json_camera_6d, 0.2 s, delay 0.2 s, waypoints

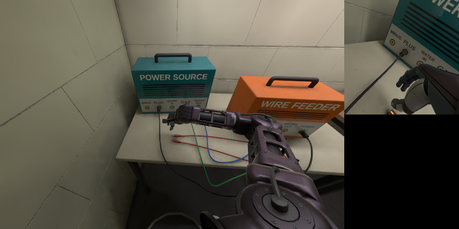R -10 65 630, -19 74 64, -19 -67 72, 23, tips 12 22 104, 20 57 105, 5 57 105, -8 34 56, -17 33 50. Base. Head -24 43. Camera 1362, 0 -73 -68
{"arm": {"position": [-0.010, 0.065, 0.630], "rotation": [-0.964, -0.013, -0.266, -0.190, -0.668, 0.720], "gripper": 0.023, "thumb": [0.012, 0.022, 0.104], "index": [0.020, 0.057, 0.105], "middle": [0.005, 0.057, 0.105], "ring": [-0.008, 0.034, 0.056], "little": [-0.017, 0.033, 0.050]}, "base": [0.000, 0.000, 0.000], "head": [-0.421, 0.750]}

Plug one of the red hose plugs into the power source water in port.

{"arm": {"position": [-0.010, 0.064, 0.629], "rotation": [-0.964, -0.012, -0.265, -0.190, -0.668, 0.720], "gripper": 0.023, "thumb": [0.012, 0.022, 0.105], "index": [0.020, 0.058, 0.106], "middle": [0.005, 0.057, 0.105], "ring": [-0.008, 0.034, 0.056], "little": [-0.017, 0.033, 0.050]}, "base": [-0.004, 0.002, -0.132], "head": [-0.420, 0.753]}
